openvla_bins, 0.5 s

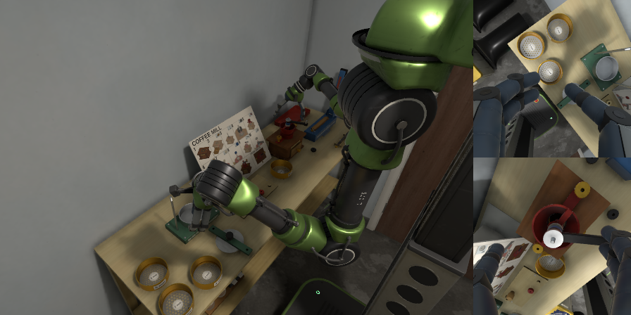R 267 -215 1464, -10 76 64, 99 8 6, 120, tips 0 -70 146, 12 67 148, -12 67 148. L -110 162 775, -29 71 64, -15 -69 71, 30, tips 0 24 146, 12 -23 147, -12 -23 147. Base. Camera 1765, -1 -78 -62

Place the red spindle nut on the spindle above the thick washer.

126 121 116 131 124 130 221 128 137 128 128 122 127 128 122 127 128 128 128 128 128 128 61 128 128 128 128 128 128 128 128 128 128 128 128
